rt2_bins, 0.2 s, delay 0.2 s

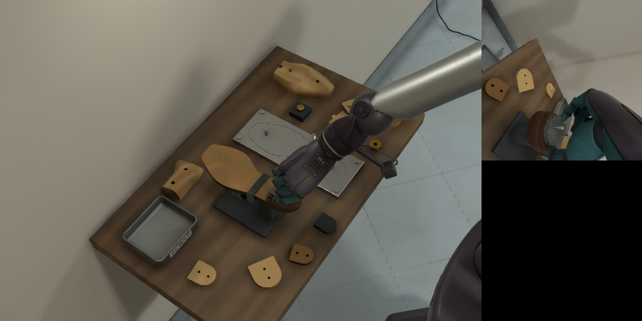R 484 95 146, 55 -1 -83, 0 100 0, 26, tips 15 18 124, 15 75 125, 6 44 70, -10 40 62, -21 39 56. Camera 115 661 1158, 38 -45 -80, -81 -59 -5

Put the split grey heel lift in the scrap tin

0 128 128 135 128 128 128 226 128 128 128 128 128 128 128 128 127 128 128 127 128 128 127
